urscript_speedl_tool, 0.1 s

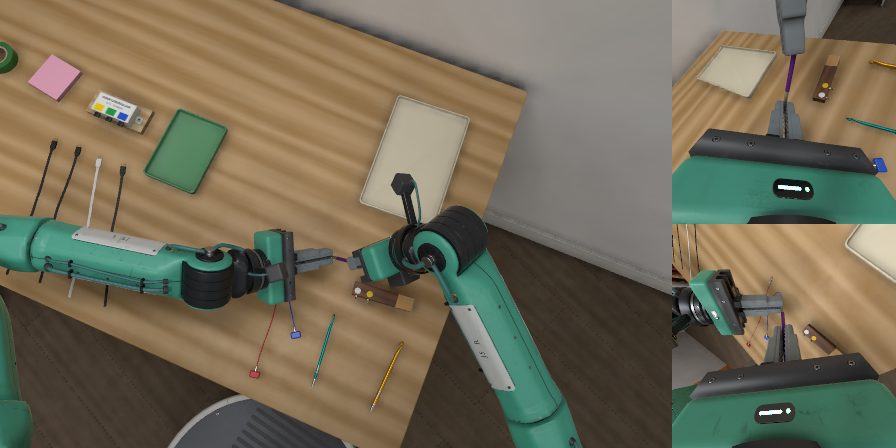R 32 796 158, -52 85 5, 79 46 41, 5. L -24 855 177, 80 54 27, 2 42 -91, 4. Camera 927, 0 96 26, 100 0 0

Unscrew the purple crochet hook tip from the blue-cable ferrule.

speedl(in_tool([-0.003, -0.012, -0.002, -0.60, 0.00, -1.95]), a=5) # right
rq_move(255) # right
speedl(in_tool([0.000, 0.000, 0.000, 0.00, 0.00, 0.00]), a=5) # left
rq_move(255) # left
